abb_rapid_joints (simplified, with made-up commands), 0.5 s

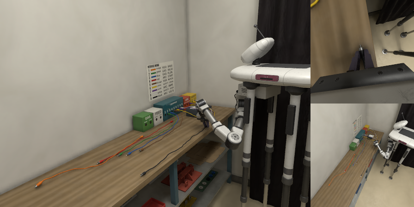R joints -117 64 73 137 75 105 49, 463 170 15, 13 -41 -90, -95 -30 0, 14. Torso joints 557. Base. Camera -655 1452 668, 79 -56 -26, -59 -80 -7
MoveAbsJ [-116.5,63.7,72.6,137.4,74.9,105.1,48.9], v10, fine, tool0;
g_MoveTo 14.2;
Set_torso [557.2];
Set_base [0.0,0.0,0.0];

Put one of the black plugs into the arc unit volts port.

MoveAbsJ [-115.6,71.9,70.7,136.3,68.6,100.0,47.7], v80, fine, tool0;
g_MoveTo 0.0;
Set_torso [556.0];
Set_base [0.1,0.0,0.0];
